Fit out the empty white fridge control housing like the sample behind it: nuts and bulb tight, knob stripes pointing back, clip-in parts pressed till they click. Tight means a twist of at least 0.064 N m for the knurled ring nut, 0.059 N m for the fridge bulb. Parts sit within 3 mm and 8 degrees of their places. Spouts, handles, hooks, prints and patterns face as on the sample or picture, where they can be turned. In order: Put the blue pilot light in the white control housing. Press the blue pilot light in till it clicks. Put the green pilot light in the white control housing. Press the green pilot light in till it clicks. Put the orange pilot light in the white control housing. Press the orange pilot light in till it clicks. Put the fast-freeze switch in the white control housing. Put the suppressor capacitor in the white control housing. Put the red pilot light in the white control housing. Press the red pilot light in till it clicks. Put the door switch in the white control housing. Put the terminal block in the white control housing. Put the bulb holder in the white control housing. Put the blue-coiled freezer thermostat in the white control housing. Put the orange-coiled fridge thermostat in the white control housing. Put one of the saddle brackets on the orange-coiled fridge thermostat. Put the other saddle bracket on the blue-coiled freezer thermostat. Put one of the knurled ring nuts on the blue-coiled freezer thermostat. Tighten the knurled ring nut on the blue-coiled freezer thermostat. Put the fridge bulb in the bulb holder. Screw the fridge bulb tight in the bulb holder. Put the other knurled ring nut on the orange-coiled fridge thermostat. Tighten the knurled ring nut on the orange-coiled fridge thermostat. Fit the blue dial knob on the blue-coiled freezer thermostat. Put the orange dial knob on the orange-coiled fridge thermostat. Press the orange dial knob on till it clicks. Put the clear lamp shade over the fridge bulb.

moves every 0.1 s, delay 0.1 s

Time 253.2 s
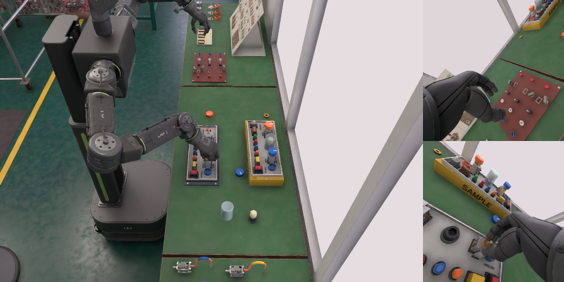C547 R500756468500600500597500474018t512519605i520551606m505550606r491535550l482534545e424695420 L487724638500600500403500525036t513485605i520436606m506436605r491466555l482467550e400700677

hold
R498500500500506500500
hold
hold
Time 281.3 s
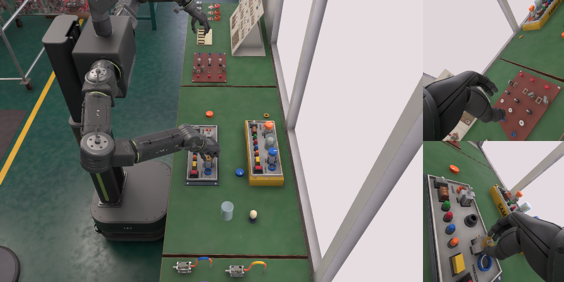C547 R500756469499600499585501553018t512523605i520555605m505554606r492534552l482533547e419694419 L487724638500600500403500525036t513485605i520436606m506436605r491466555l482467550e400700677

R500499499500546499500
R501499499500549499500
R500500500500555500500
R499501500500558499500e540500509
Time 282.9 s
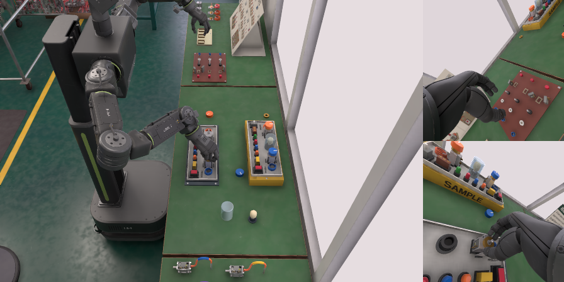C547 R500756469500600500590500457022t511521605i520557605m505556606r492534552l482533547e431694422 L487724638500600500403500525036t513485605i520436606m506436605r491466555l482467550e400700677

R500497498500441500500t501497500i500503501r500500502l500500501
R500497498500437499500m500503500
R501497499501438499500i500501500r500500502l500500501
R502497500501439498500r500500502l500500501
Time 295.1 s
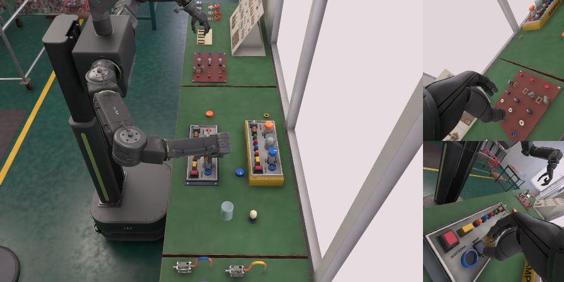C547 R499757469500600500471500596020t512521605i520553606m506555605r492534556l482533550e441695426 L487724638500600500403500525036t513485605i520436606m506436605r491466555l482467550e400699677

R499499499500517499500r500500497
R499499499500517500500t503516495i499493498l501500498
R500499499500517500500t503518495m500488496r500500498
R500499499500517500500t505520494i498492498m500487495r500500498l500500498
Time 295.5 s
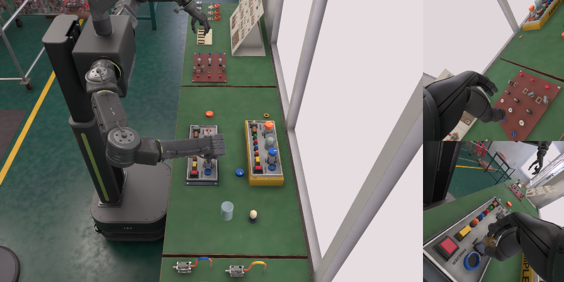C547 R499757468500600500490500599017t511524604i520552605m505555606r492534553l483533548e437694424 L487724638500600500403500525036t513485605i520436606m506436605r491466555l482467550e400699677

R499499500500517500500t505520493i498491497m500486494r500500498l500500498
R499499500500513500500t506520493m499486494r500500498
R499499500500509499500r500500498l500501498
R499499499500507499500
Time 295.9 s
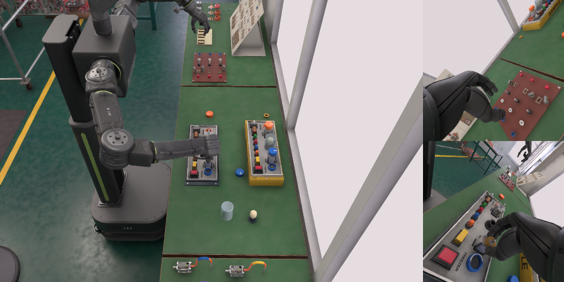C547 R499757468500600500509500600016t510525604i520552605m506555606r492534551l482533545e432694423 L487724638500600500403500525036t513485605i520436606m506436605r491466555l482467550e400699677

R499500500500500500500t508520493r500501498
hold
hold
Rt509521492r499501499l500501499
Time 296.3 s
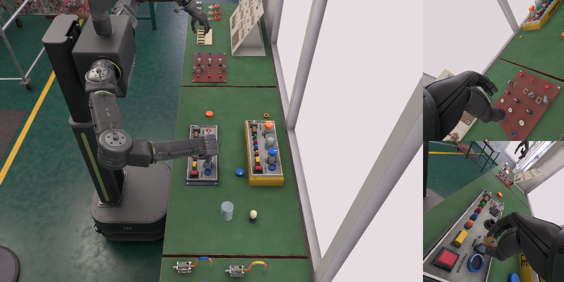C547 R499757468500600500512500599016t509525604i520552605m505555606r492535549l482534544e432694422 L487724638500600500403500525036t513485605i520436606m506436605r491466555l482467550e400699677

hold
Rt509519494m499487495r500501499
R499499500t504509498i499496499m500494498
Rt499500500i500501500m501500500r501499501l500499501
Rt500499500m500501500r500499501
Rt500499500i500502500m500502500
Rt501498500i500502500m499502500
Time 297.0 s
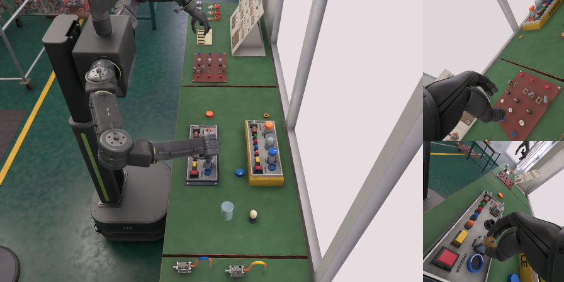C547 R499757469500600500511500599020t509523604i521553605m506557606r492535548l482534544e432694423 L487724638500600500403500525036t513485605i520436606m506436605r491466555l482467550e400699677

Rt501496500i500504500m500504500
Rt502492500i500510500m500507499r500500502l500500502
Rt502493500r500500503l500500503
Rt502496500i499506500
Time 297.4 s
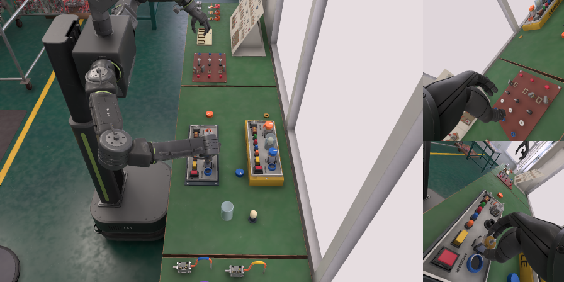C547 R499757468500600500512500599031t510517604i521560605m505562606r492535549l482534545e432694423 L487724638500600500403500525036t513485605i520436606m506436605r491466555l482467550e400699677

Rt502499500m500501500l501498503
Rr500500502l501499503
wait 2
Rr500500502l500500501
R499499500
R499498500
R500489499500501500500
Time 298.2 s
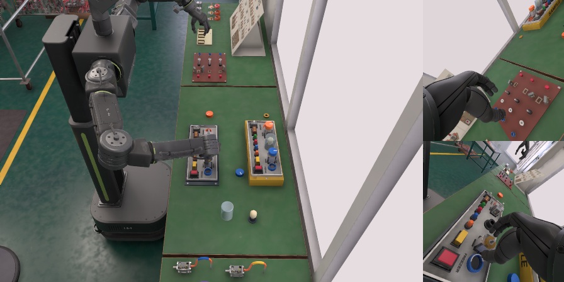C547 R499757468500600500512500599036t512515604i520564605m506564605r492534554l482533550e432694423 L487724638500600500403500525036t513485605i520436606m506436605r491466555l482467550e400699677

R501477498500502500500r500499501
R509472486500510500500
R520475470500521500500
R530483455500532500500
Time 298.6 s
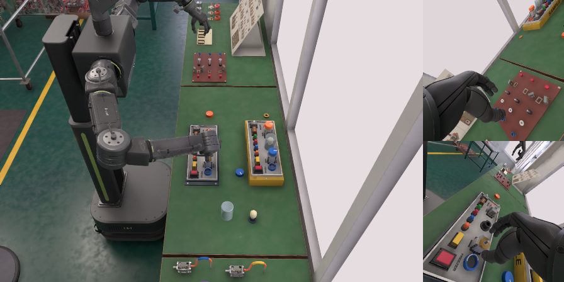C547 R500751467500600500516500599036t512515604i520564605m506564605r492534555l482533550e430693422 L487724638500600500403500525036t513485605i520436606m506436605r491466555l482467550e400699677

R535491449500539500500
R536496447500543500500
R535498448500545499500
R534499449500546499500
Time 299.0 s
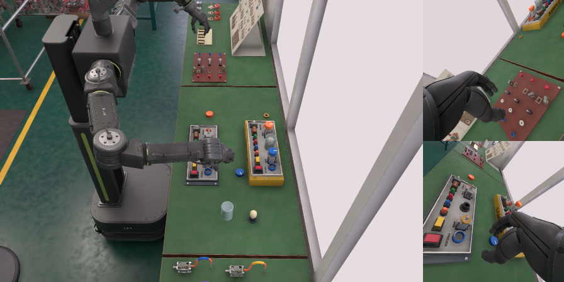C547 R512747450499600500556501583036t512515604i520564605m506564605r492534555l482533550e429692422 L487724638500600500403500525036t513485605i520436606m506436605r491466555l482467550e400699677

R534499450499546499500e508496502
R535500449499546499500e514494505 Le501497500
R536501449499546499500
R535504450499542499500
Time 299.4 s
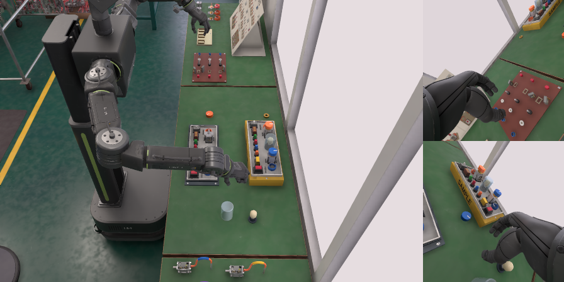C547 R525746432499600501592501540036t512515604i520564605m506564605r492534555l482533550e432691422 L487724638500600500403500525036t513485605i520436606m506436605r491466555l482467550e400699677

R534506452499538499500
R527511461499530499500
R519516472499522499500
R509514484498513499500
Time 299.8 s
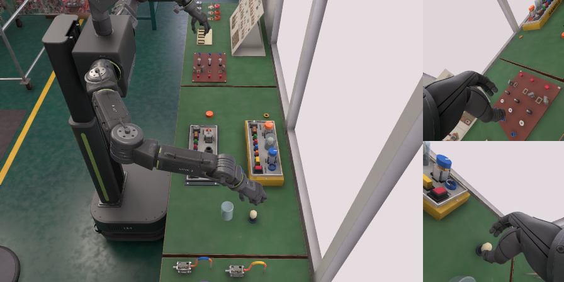C547 R537749415499600501600501494036t512515604i520564605m506564605r492534555l482533550e442691427 L487724638500600500403500525036t513485605i520436606m506436605r491466555l482467550e400699677

R504508493
hold
hold
R499500500500500500500
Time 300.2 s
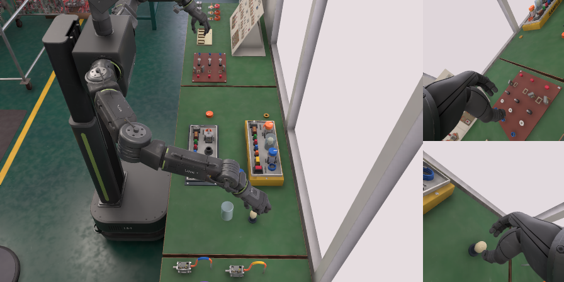C547 R540752411500600500598500482036t512515604i520564605m506564605r492534555l482533550e445692428 L487724638500600500403500525036t513485605i520436606m506436605r491466555l482467550e399699677

hold
hold
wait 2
R498498501
hold
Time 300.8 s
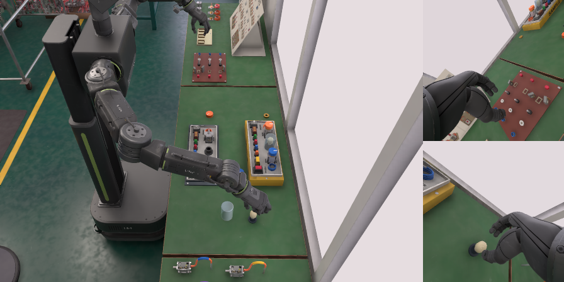C547 R540753411500600500598500482036t512515604i520564605m506564605r492534555l482533550e445692429 L487724638500600500403500525036t513485605i520436606m506436605r491466555l482467550e399699677

hold
hold
R498505501
R497512501
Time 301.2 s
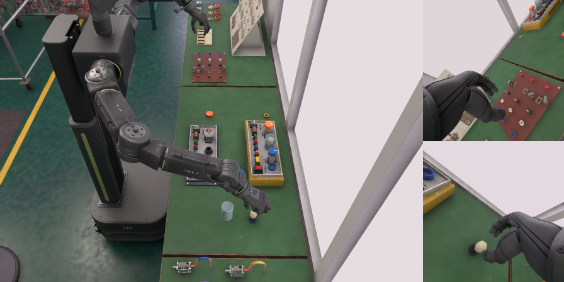C547 R539752411500600500598500482036t512515604i520564605m506564605r492534555l482533550e445692428 L487724638500600500403500525036t513485605i520436606m506436605r491466555l482467550e399699677

R497518501
R498519501
R499516500
R499512500
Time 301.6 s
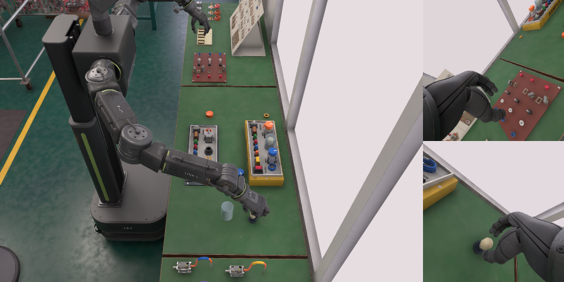C547 R539759412500600500598500482036t512515604i520564605m506564605r492534555l482533550e445694429 L487724638500600500403500525036t513485605i520436606m506436605r491466555l482467550e400699677

hold
hold
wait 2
Rt500505500i500496500m500495500
hold
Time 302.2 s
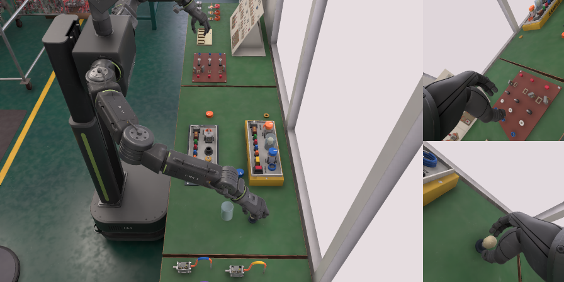C547 R539761411500600500598500482036t512515604i520564605m506564605r492534555l482533550e446696429 L487724638500600500403500525036t513485605i520436606m506436605r491466555l482467550e399699677

Ri500496500m500495500
Rt500504500i500496500m500495500
Rm500495500
Rt500504500i500496500m500495500
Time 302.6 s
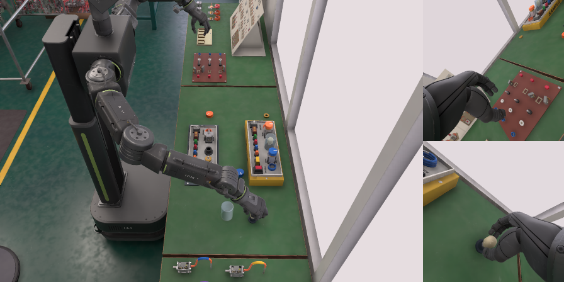C547 R539761412500600500598500482026t513520604i520559605m506558605r492534555l482533550e446696429 L487724638500600500403500525036t513485605i520436606m506436605r491466555l482467550e399699677

Rt500504500i500496500m500495500
Rt500504500m500495500
Rt500499500i500496500m500500499
Ri500496500m500500499
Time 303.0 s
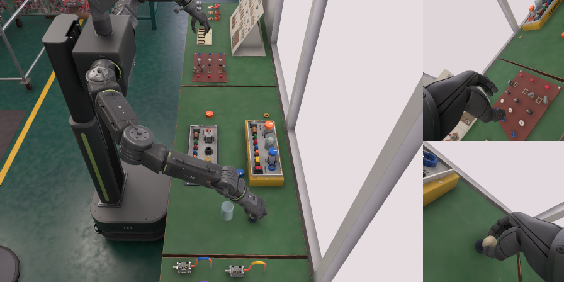C547 R539761412500600500598500482019t513523605i520555605m506554606r492534555l482533550e446696429 L487724638500600500403500525036t513485605i520436606m506436605r491466555l482467550e400699677

Ri500496500
Rt500506499i500501500m500497500
Rt501511498i500499499m500495499r500501498l500501499
Rt501508498i500500499m500497499r500500497l501500498
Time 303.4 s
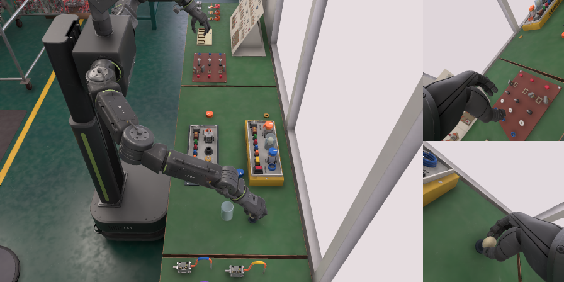C547 R539761412500600500598500482019t513521605i520552605m506554605r492534555l482533550e446696429 L487724638500600500403500525036t513485605i520436606m506436605r491466555l482467550e400699677

R499498500i499497499m499496498
R499495500t500507498m499495498r500500498l501500498
R499486500t500508498i499496499r500500498l500500498
R499475501r500500498l500500498e498487497
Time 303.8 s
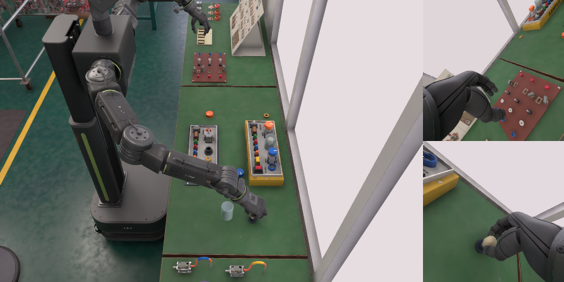C547 R539761411500600500598500482017t513523604i520554605m505553605r492534553l483533548e446696429 L487724638500600500403500525036t513485605i520436606m506436605r491466555l482467550e400699677

R499473501r500500498l500500498
R499481500
Rr500500498l500501498
hold
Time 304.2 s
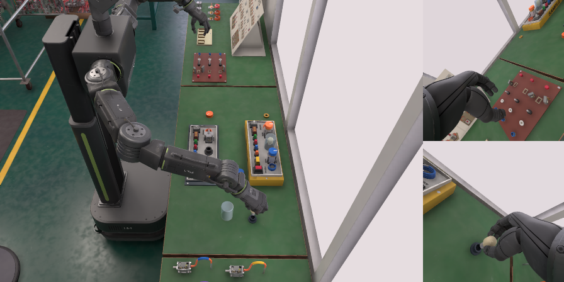C547 R539753412500600500598500482017t513524604i520553605m505553605r492534550l482533545e445692428 L487724638500600500403500525036t513485605i520436606m506436605r491466555l482467550e400699677

hold
Rr499501499l500501499
R497494504500497500500
R494484510500491500500
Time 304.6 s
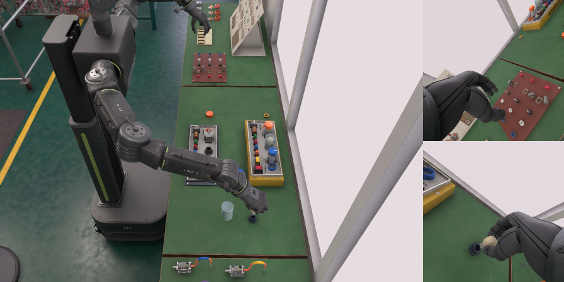C547 R539753411500600500598500483017t513523604i520553605m505553605r492534549l482534544e445692428 L487724638500600500403500525036t513485605i520436606m506436605r491466555l482467550e400699677

R488478521500482500500
R480477536500473500500t499508498r500501499
R474482547500465500500t499509498m500495498
R471488552500460500500t499510498i500495499m500494498r500501499
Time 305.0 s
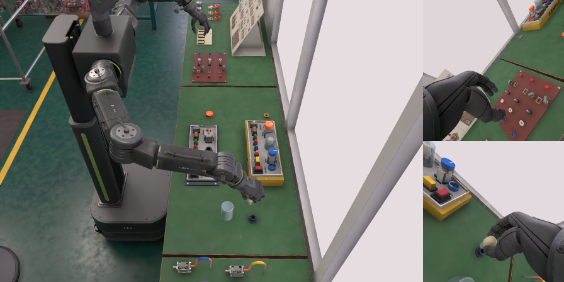C547 R535746420500600500600500506017t513524604i520553605m505553605r491535548l482535543e440690426 L487724638500600500403500525036t513485605i520436606m506436605r491466555l482467550e400699677

R471493553501457500500t500511497m500493497r500501499
R472497552501455500500
R473499551501455501500
R474499550501455501500t501511497
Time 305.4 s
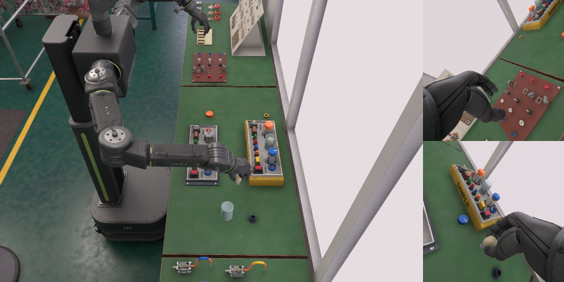C547 R525744438500600499583500555016t512524604i520553605m505553605r491536547l482535543e433691423 L487724638500600500403500525036t513485605i520436606m506436605r491466555l482467550e400699677

R474499549501455501500e509499504 Le501500500
R474499549501455500500e513498505
R473500549501455500500e516498506
R473501550501455501500
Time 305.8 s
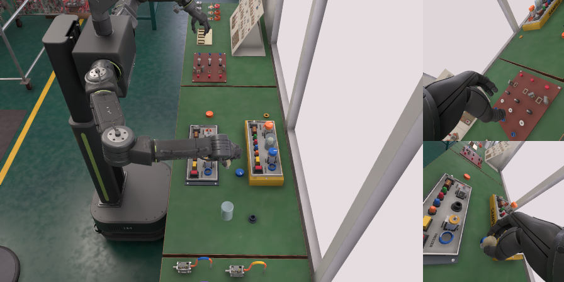C547 R516743456500600499542500591016t512524604i520553605m505553605r491536547l482535543e435691424 L487724638500600500403500525036t513485605i520436606m506436605r491466555l482467550e400699677

R472502552500455501500
R471505554500456501500
R472510552500459501500
R474516548501464501500
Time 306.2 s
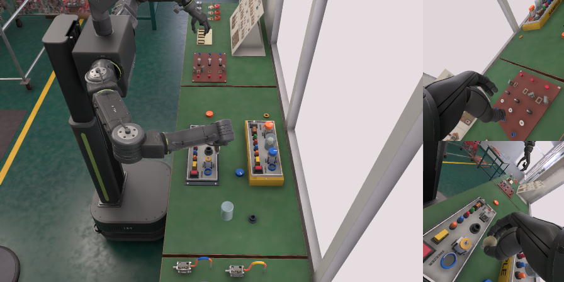C547 R506745474500600499489501599016t512524604i520553605m505553605r491536547l482535543e441691427 L487724638500600500403500525036t513485605i520436606m506436605r491466555l482467550e400699677

R479520537501472500500e521504512
R486522523501481500500t501509498i499496499m500494498
R493518511500489500500t501510497
Rt501509498
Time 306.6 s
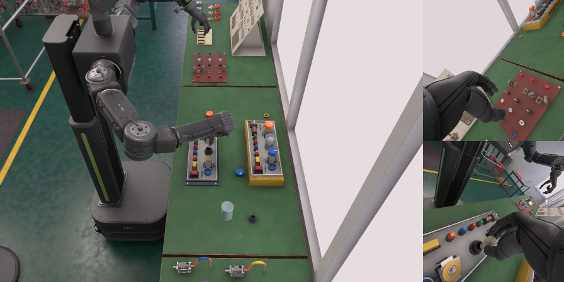C547 R500752486500600500458500591017t512524604i520553605m505553605r491536547l482535543e449693431 L487724638500600500403500525036t513485605i520436606m506436605r491466555l482467550e400699677

Rt501507499i499497499m500495498
hold
hold
R499500499501500500500t500508498
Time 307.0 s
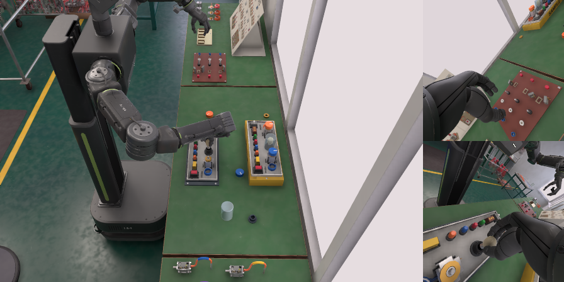C547 R499753487500600499456500590017t513523605i520553605m505553605r491536547l482535543e450694432 L487724638500600500403500525036t513485605i520436606m506436605r491466555l482467550e400699677

R499501499
R499503499
R499505499
R499506500t500509498
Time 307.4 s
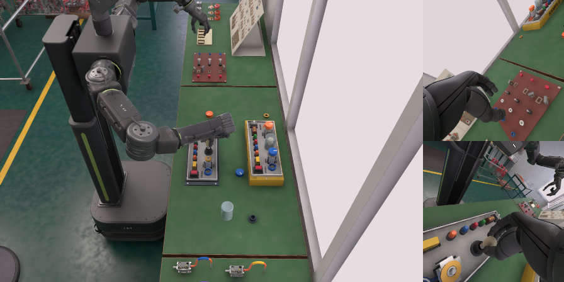C547 R499754486500600500456500590017t513523605i520553605m505553605r491536547l482535543e450694432 L487724638500600500403500525036t513485605i520436606m506436605r491466555l482467550e400699677

R499505500i499496499
Rt500510498
Rm500495498
Rt500511497m500494498
hold
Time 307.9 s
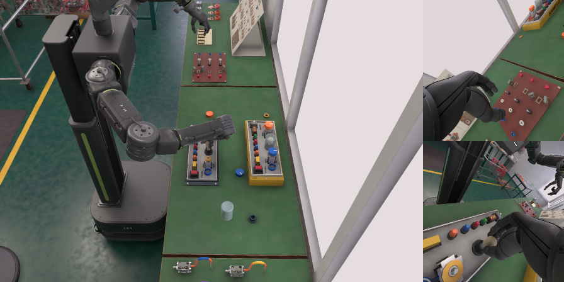C547 R499756486500600500456500590017t513523605i519553605m506553605r491536547l482535543e450695432 L487724638500600500403500525036t513485605i520436606m506436605r491466555l482467550e400699677

hold
R499500500500502500500t500509498m500495498
R499500499500508500500t500507498i500497499m500496498
R499500500500525500500t500506498i500498499
R499500500500542500500t500506499r500500501
R499499500501550500500t500505499m499497499l500500501
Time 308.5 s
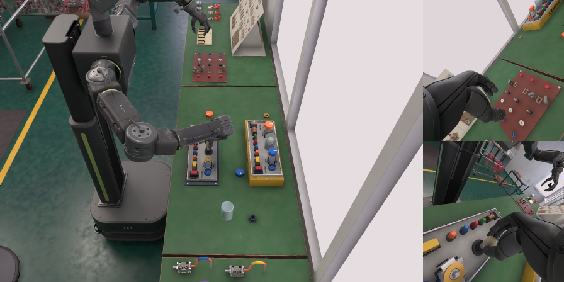C547 R500756486500600500466500594017t512523604i520553605m506553605r491536547l482535543e448695430 L487724638500600500403500525036t513485605i520436606m506436605r491466555l482467550e400699677

R499499500501548500500i500499500r500499502
R499499500501543500500r500499502l500499502e473494487
R499500500501539499500t501505499
R500500500500536499500m500497499r500500502
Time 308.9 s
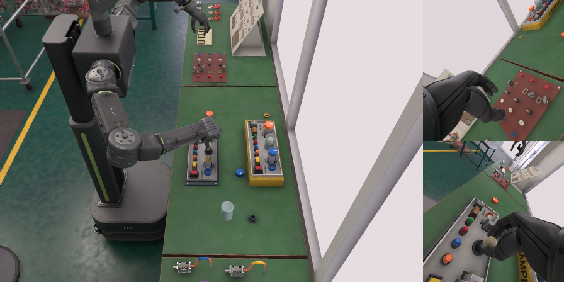C547 R499756486499600500524500597018t512523605i520553605m505553605r492535549l482534544e437694424 L487724638500600500403500525036t513485605i520436606m506436605r491466555l482467550e400699677

R499500500500535500500t501504499l501500501
R499500500501534500500
R499499500501533500500
R500499500501533500500
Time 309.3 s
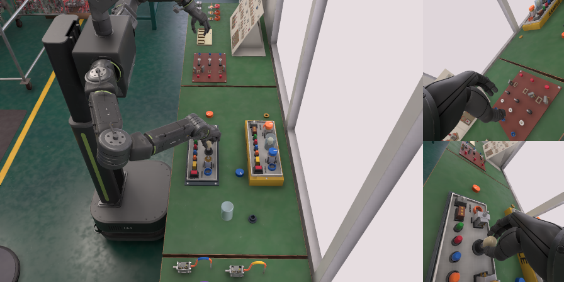C547 R500756486500600500563500578018t512523604i520553605m505553605r492535551l482534546e431693422 L487724638500600500403500525036t513485605i520436606m506436605r491466555l482467550e400699677

R500500500500532500500
R500500500500532499500
R500499500500533499500
R500499499500536499500
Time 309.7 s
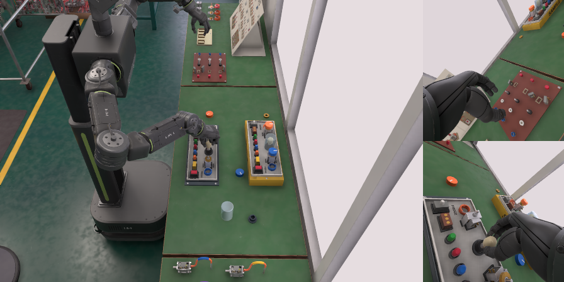C547 R500756486500600500588500547018t512523604i520553605m505553605r492535551l482534546e430694422 L487724638500600500403500525036t513485605i520436606m506436605r491466555l482467550e400699677

R500499499500539500500e519502507
R499500500500544500500
R498501500500546499500
R498501500500534499500
